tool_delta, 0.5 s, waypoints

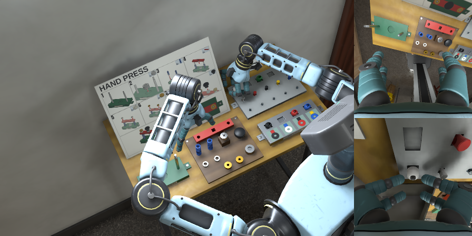R 49 1447 1019, -33 93 -17, 44 -1 -90, 27, tips 19 -21 109, 19 22 109, -19 21 109, -19 -21 109. L -83 1214 717, 0 100 0, 77 0 64, 112, tips 19 66 131, 19 -66 131, -19 -66 131, -19 66 131. Base. Camera 1458, -9 84 53, 99 11 0

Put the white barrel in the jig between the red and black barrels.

R503500505501500500495t500505500i500495500m500495500r500505500 L500500500 B500500500
